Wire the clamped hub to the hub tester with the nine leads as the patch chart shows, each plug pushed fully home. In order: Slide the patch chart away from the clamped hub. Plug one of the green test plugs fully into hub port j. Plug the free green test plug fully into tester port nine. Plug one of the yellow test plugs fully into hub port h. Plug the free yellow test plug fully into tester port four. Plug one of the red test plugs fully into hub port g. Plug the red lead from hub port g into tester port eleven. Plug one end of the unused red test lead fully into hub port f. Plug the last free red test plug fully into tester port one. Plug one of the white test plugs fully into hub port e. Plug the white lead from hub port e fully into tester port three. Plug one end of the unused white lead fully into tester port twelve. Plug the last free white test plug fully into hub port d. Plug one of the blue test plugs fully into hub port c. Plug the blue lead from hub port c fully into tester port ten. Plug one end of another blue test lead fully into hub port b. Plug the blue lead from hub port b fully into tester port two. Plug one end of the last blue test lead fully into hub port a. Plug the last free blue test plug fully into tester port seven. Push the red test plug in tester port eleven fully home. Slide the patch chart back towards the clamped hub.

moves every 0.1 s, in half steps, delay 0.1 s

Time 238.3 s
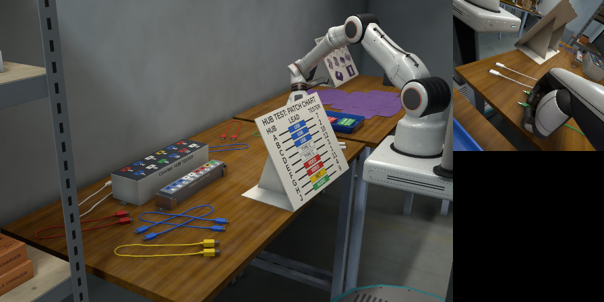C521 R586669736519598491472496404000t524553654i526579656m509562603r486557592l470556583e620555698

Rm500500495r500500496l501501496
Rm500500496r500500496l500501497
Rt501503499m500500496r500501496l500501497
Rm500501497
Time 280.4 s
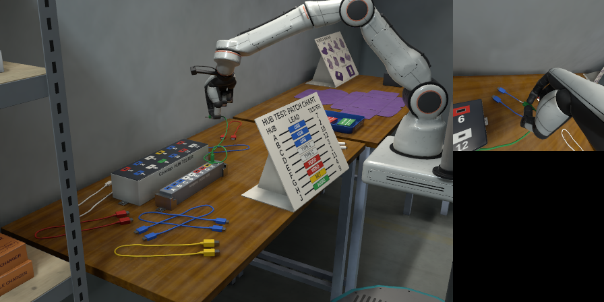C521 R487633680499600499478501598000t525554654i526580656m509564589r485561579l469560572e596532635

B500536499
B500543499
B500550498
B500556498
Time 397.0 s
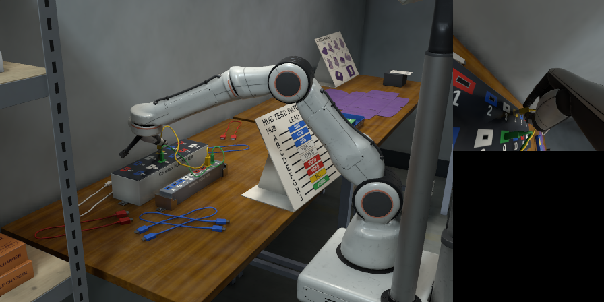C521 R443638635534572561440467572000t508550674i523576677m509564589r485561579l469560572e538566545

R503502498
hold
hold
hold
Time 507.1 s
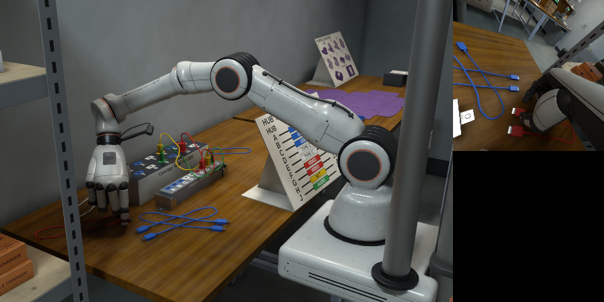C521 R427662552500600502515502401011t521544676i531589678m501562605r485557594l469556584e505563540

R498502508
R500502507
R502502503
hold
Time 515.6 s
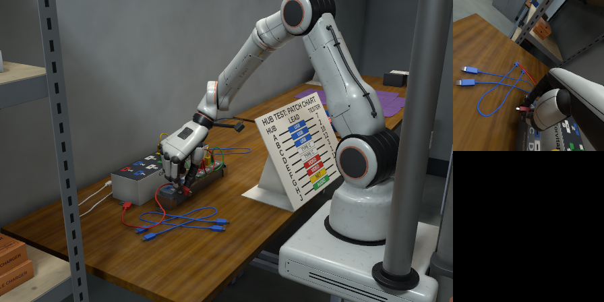C521 R467656582492599506427498432000t517547676i525573676m509564589r486561579l469559572e545527543

R497518502494500492500
R495514503494500492500
R495512503496500491500t507519495i501490496
R497512502497500492500
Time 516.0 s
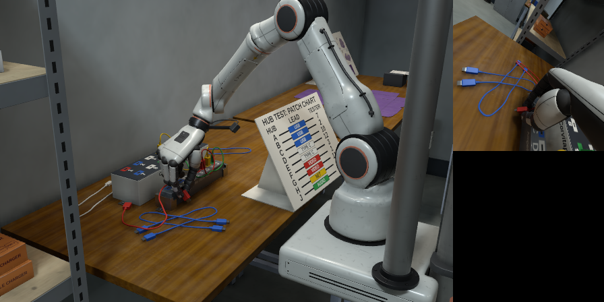C521 R467659582498600502426500432000t517547676i525573676m509564589r486561580l469559572e541530546

R502510499
R509508496499500498500
R514504493
R516494492
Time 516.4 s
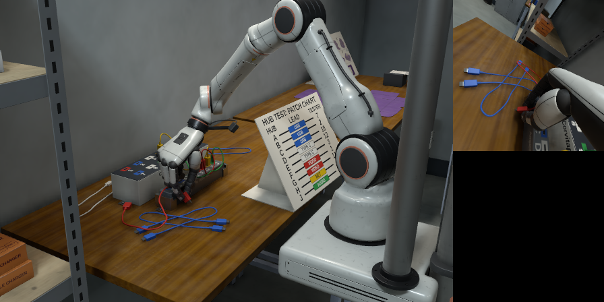C521 R468660581500600501426501432000t517548676i525574676m509564589r486561580l469559572e541530546

R512474492
R507452495
R503424501501506502500
R496404508502518503500
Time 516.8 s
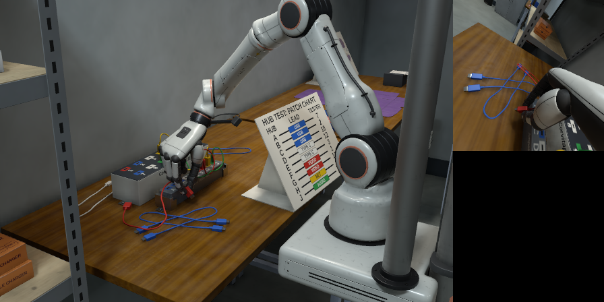C521 R469650580499600501425500434000t517548676i525574676m509564589r486561580l469559572e546526542

R483386521505536507500
R474378532508550509500
R474372540512558511500
R478374542514560510500
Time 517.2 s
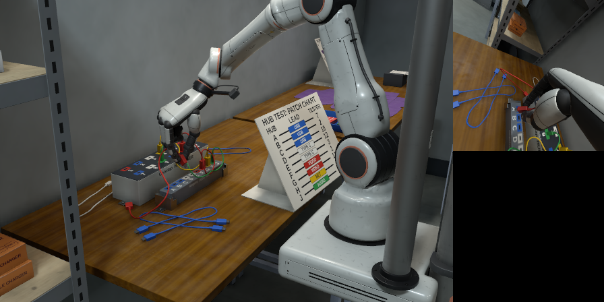C521 R464624587495599508407498463000t517548676i525574676m509564589r486561579l469559572e557516528

R484384545516558509500
R490394546517554508500
R497418541518548505500
R501446538518542502500
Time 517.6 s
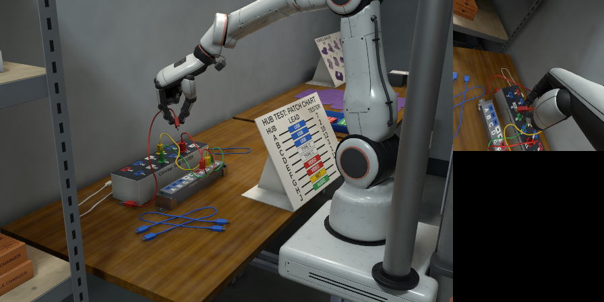C521 R462602598496598521400495503000t517548676i525574676m509564589r486561579l469559572e567512516

R505462535517540500500
R507472532516536502500
R509494528516530502500
R511516524516526499500
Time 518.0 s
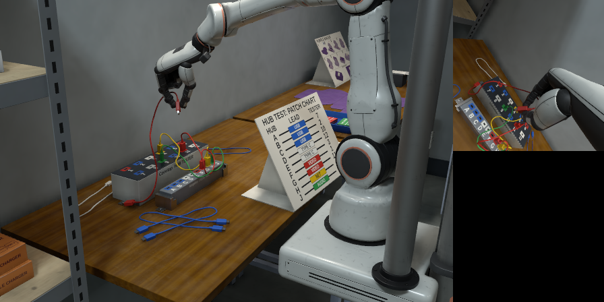C521 R463596605501595531405492529000t517548676i525574676m509564589r486561579l469559572e569511512

R512526521515524497500
R511526519512524497500
R512532521512524497500
R512542518514520495500
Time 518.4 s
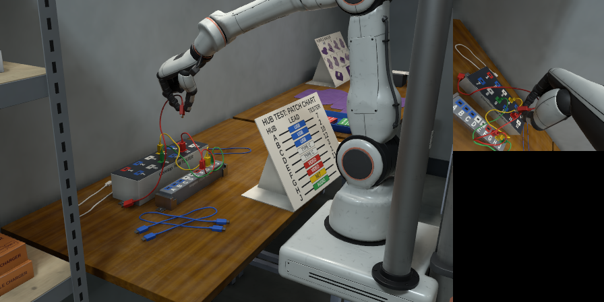C521 R466602610509592538412490546000t517548676i525574676m509564589r486561579l469559572e568512513

R513552515514518495500
R513558515512516497500
R513558515512516497500
R517566515513518494500
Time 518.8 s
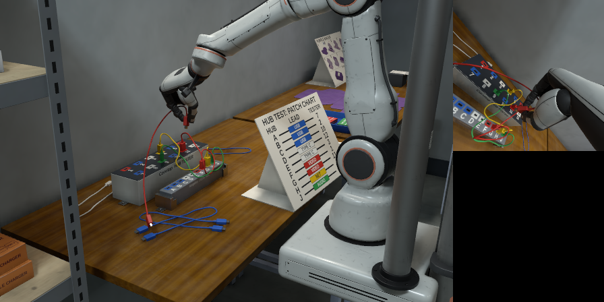C521 R469613614516589543418488556000t517548676i525574676m509564589r486561579l469559572e563513516

R517576515514518493500
R517584515515518494500
R518590512515518494500
R518596509514516493500
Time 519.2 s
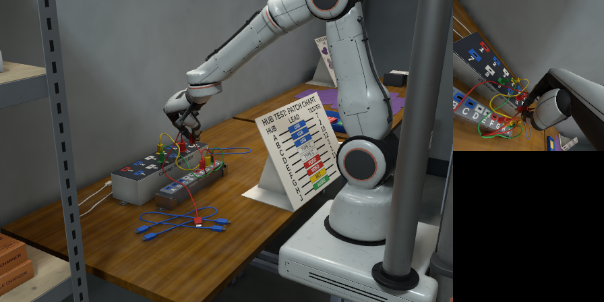C521 R473630617526584548426485566000t517548676i525574676m509564589r486561579l469559572e552516522

R514588507510512493500
R508564504
R504538499
R504516499
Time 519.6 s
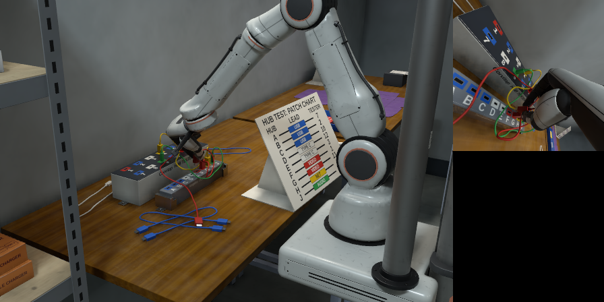C521 R475645618532581550430485569000t517549676i525575676m509564589r486561579l469559572e542521527

R503502498
hold
hold
hold
R506502498501498504500
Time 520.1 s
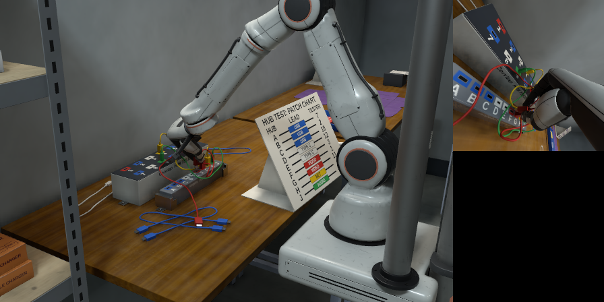C521 R475645618531581550429485569000t517549676i525575676m509564589r486561579l469559572e542521527

R508504497503496508500
R508506497503496508500
R505508497502498506500
R503510498
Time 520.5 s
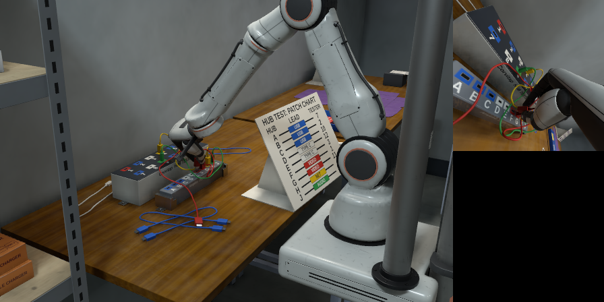C521 R475646618527581552429481567000t517549676i525575676m509564589r486561579l469559572e543521527

R502510499
R504506502
R505502504
R506504505502500499500
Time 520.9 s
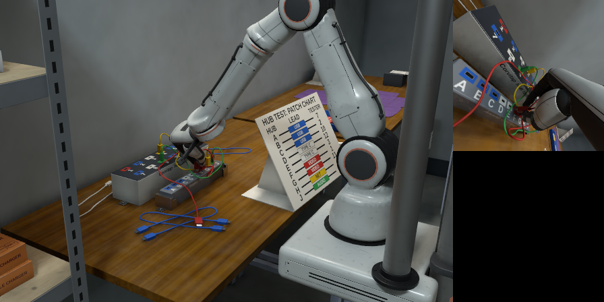C521 R476648618526581552429480567000t517549676i525575676m509564589r486561579l469559572e542522528

R506504505505500497500
R502506499514500493500
R497508492523500487500
R495510489524500486500
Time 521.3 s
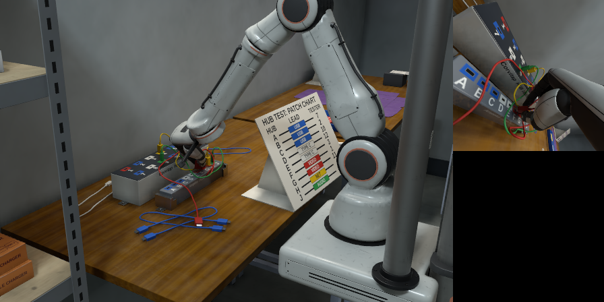C521 R476648618529577557428478566000t517549676i525575676m509564589r486561579l469559572e538524528

R495510489519500489500
R497508492510500493500
hold
hold
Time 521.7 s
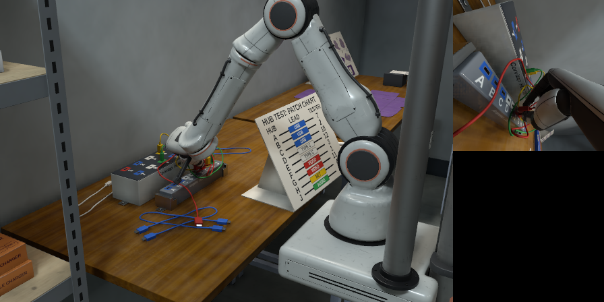C521 R474649617534568565426476563000t516550676i525575677m509564589r486561579l469559572e534526528

R506504501489502505500
R505502504477502513500
R507500507469502519500
R507500507464502522500
